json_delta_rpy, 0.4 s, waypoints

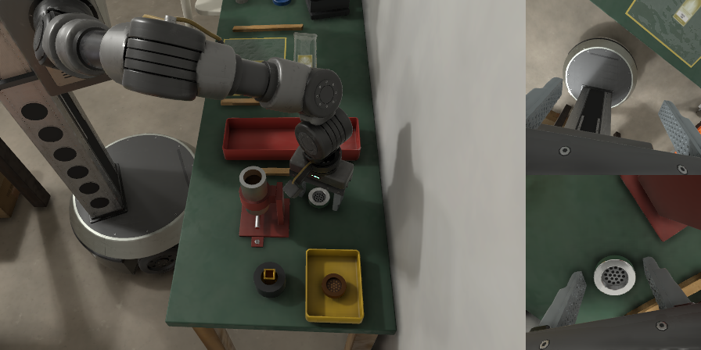R 451 -621 820, -1 0 -100, -69 73 1, 66. L 315 -29 1031, 0 0 -100, 0 -100 0, 110. Base. Camera 239 -1069 1618, 13 56 -82, 94 -32 -7

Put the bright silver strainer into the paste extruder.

{"right": {"position": {"x": 0.5, "y": 1.7, "z": 0.8}, "rotation": {"roll": 0.0, "pitch": -0.1, "yaw": 0.5}, "grip": 0.26}, "left": {"position": {"x": -0.1, "y": 0.5, "z": 0.1}}}
